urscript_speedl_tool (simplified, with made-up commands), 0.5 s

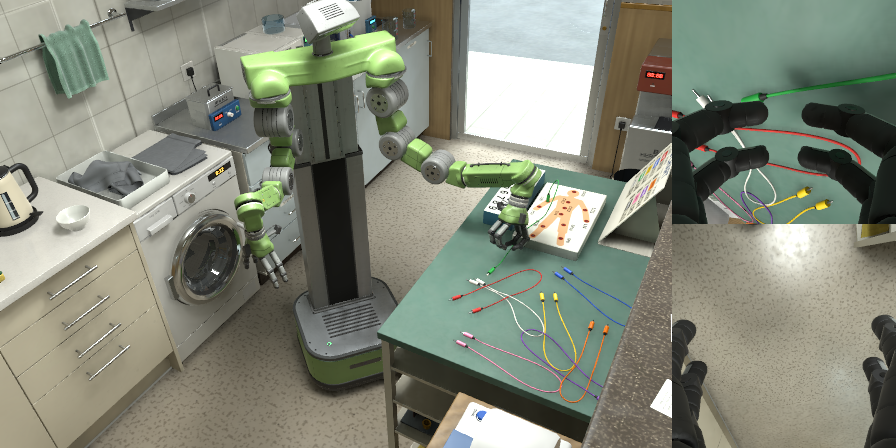R -334 1199 1470, 3 100 3, 71 0 -71, 126, tips 18 -74 147, 18 74 147, -18 74 147, -18 -74 147. L 443 1249 1564, -26 91 -31, 90 35 27, 22, tips 18 19 130, 18 -19 131, -18 -18 130, -18 19 131. Base. Camera 2111, -5 57 82, 100 9 0

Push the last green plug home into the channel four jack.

right: speedl(in_tool([0.000, 0.000, 0.000, 0.00, 0.00, 0.00]), a=5)
right: rq_move(0)
right: set_thumb([0.000, 0.000, 0.000])
right: set_index([0.000, 0.000, 0.000])
right: set_middle([0.000, 0.000, 0.000])
right: set_ring([0.000, 0.000, 0.000])
left: speedl(in_tool([-0.017, -0.042, 0.022, 0.05, 0.00, 0.72]), a=5)
left: rq_move(212)
left: set_thumb([0.000, 0.000, 0.000])
left: set_index([0.000, 0.000, 0.000])
left: set_middle([0.000, 0.000, 0.000])
left: set_ring([0.000, 0.000, 0.000])
set_base([0.000, 0.000, 0.000])
